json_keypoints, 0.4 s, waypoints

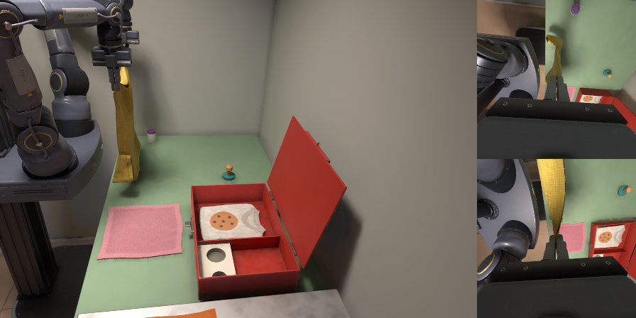R 275 -61 426, 0 3 -100, 100 0 0, 3. L 275 214 427, 0 -14 -99, 100 0 0, 2. Base. Camera 463 -1174 815, 18 84 -51, 98 -16 7
{"right": {"points": [275.3, -64.8, 546.4, 263.8, -60.9, 426.5, 286.8, -60.9, 426.5]}, "left": {"points": [275.2, 230.7, 545.4, 286.0, 213.8, 426.5, 263.6, 213.8, 426.6]}, "base": [0.0, 0.0, 0.000]}

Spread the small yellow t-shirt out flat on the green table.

{"right": {"points": [266.8, -73.5, 523.3, 238.1, -69.2, 406.2, 263.1, -69.1, 402.8]}, "left": {"points": [266.1, 232.5, 522.5, 261.1, 219.7, 402.8, 238.3, 220.0, 405.9]}}
